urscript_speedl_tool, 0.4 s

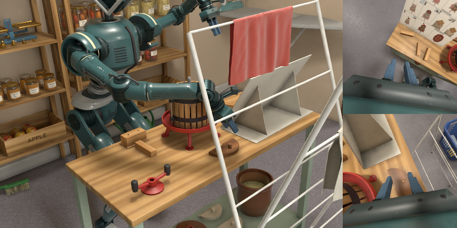R 192 664 1287, 46 84 28, 51 1 -86, 42. L 205 446 1892, 36 90 -23, -54 0 -84, 23. Base. Camera 768, -2 42 91, 100 5 0

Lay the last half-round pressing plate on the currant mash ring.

speedl(in_tool([-0.067, 0.007, 0.067, -0.04, 0.00, 0.05]), a=5) # right
rq_move(157) # right
speedl(in_tool([0.000, 0.000, 0.000, 0.00, 0.00, 0.00]), a=5) # left
rq_move(202) # left
set_base([0.000, 0.000, 0.000])
